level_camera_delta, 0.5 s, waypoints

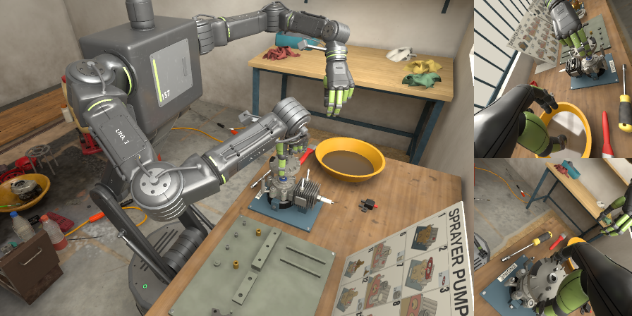R 119 501 649, 0 100 0, 29 0 96, 77, tips 15 3 125, 24 95 127, 6 95 125, -10 43 56, -22 42 51. L 280 446 852, 0 100 -1, -1 1 100, 46, tips 15 -16 124, 24 -77 125, 7 -78 125, -10 -40 66, -21 -39 59. Base. Camera 1476, -1 60 80, 100 2 0

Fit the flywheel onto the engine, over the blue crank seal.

R500503503501494500485t501528498i499492501m500481498r500500500l500500500 L499500500500500500501t500500500i500499500m500499500r500500500l501500500 B500500500
